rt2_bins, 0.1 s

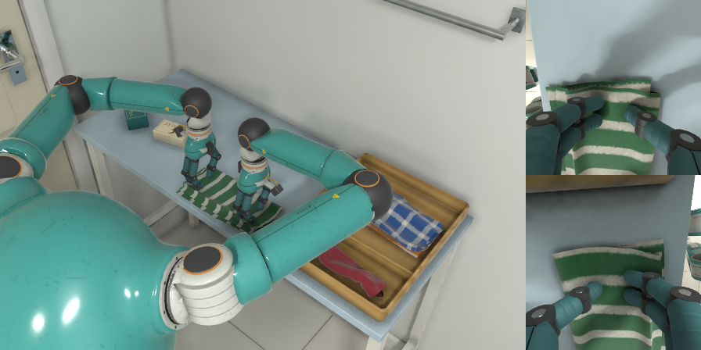R 472 -109 19, -1 0 -100, -98 22 1, 23, tips 0 -21 145, 12 19 146, -12 19 146. L 511 64 19, 1 0 -100, 97 -22 1, 23, tips 0 21 145, 12 -19 146, -12 -19 146. Base. Camera -309 -545 966, 65 34 -68, 47 -88 1

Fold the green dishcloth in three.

0 121 129 127 128 128 128 208 128 128 128 128 128 128 128 128 128 121 130 128 128 128 128 205 128 128 128 128 128 128 128 128 128 128 128 128
